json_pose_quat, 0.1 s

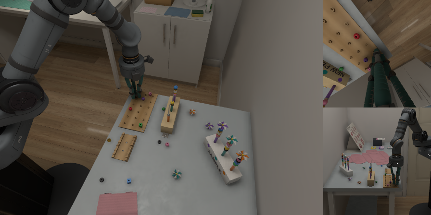R 525 230 22, -1 0 -100, -94 34 1, 18. Base. Camera 536 -385 647, 12 63 -77, 99 -17 1
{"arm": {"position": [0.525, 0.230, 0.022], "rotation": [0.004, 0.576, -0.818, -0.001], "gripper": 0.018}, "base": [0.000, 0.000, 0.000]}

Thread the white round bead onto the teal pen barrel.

{"arm": {"position": [0.525, 0.230, 0.023], "gripper": 0.011}}
